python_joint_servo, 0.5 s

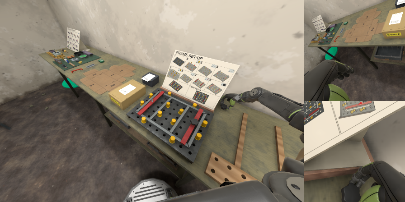R joints 59 74 -75 56 108 -39 -28, 494 -620 850, -1 0 -100, 100 -2 -1, 37, tips 15 21 124, 24 73 126, 6 72 125, -10 40 65, -22 39 59. L joints 74 108 -35 121 104 -86 20, 302 430 1179, 0 0 -100, -100 0 0, 96, tips 15 12 123, 21 -106 124, 4 -106 125, -13 -107 122, -28 -104 102. Torso joints 420. Base. Head -10 45. Camera 101 -15 1392, 70 -12 -71, -18 -98 0
right.servo_j([1.028, 1.298, -1.302, 0.982, 1.891, -0.685, -0.493])
right.gripper.move(0.037)
right.move_thumb(0.015, 0.021, 0.124)
right.move_index(0.024, 0.073, 0.126)
right.move_middle(0.006, 0.072, 0.125)
right.move_ring(-0.010, 0.040, 0.065)
right.move_little(-0.022, 0.039, 0.059)
left.servo_j([1.285, 1.883, -0.605, 2.104, 1.814, -1.494, 0.341])
left.gripper.move(0.096)
left.move_thumb(0.015, 0.012, 0.123)
left.move_index(0.021, -0.106, 0.124)
left.move_middle(0.004, -0.106, 0.125)
left.move_ring(-0.013, -0.107, 0.122)
left.move_little(-0.028, -0.104, 0.102)
torso.move(0.420)
base.move(0.000, 0.000, 0.000)
head.move(-0.176, 0.784)

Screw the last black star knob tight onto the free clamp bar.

right.servo_j([1.101, 1.354, -1.273, 1.056, 1.823, -0.772, -0.422])
right.gripper.move(0.020)
right.move_thumb(0.016, 0.039, 0.120)
right.move_index(0.023, 0.063, 0.123)
right.move_middle(0.006, 0.063, 0.122)
right.move_ring(-0.010, 0.040, 0.059)
right.move_little(-0.021, 0.040, 0.054)
head.move(-0.175, 0.784)
